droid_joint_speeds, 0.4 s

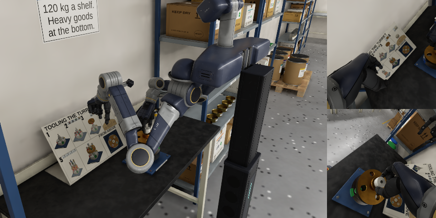R joints 16 44 -69 95 63 -76 -32, 362 86 193, 0 0 -100, -10 99 0, 16, tips 15 26 124, 15 70 125, 6 44 67, -10 40 60, -21 40 54. L joints 83 57 -55 118 68 -96 2, 404 331 341, 0 0 -100, -97 26 0, 24, tips 15 -19 125, 15 -74 125, 6 -43 74, -10 -40 66, -21 -39 60. Torso joints 754. Base. Camera -391 1029 892, 51 -74 -44, -81 -58 2

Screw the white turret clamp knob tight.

[-0.16, -0.51, -0.06, 0.53, -1.80, -0.26, 2.22, 0.99, 0.000, 0.000, 0.000, 0.000, 0.000, 0.000, 0.000, 0.001, -0.008, -0.001, 0.003, -0.007, -0.002, 0.003, -0.007, 0.00, 0.00, 0.00, 0.00, 0.00, 0.00, 0.00, 0.75, 0.000, 0.000, 0.000, 0.000, 0.000, 0.000, 0.000, 0.000, 0.000, 0.000, 0.000, 0.000, 0.000, 0.000, 0.000, 0.001, 0.000, 0.000, 0.000]
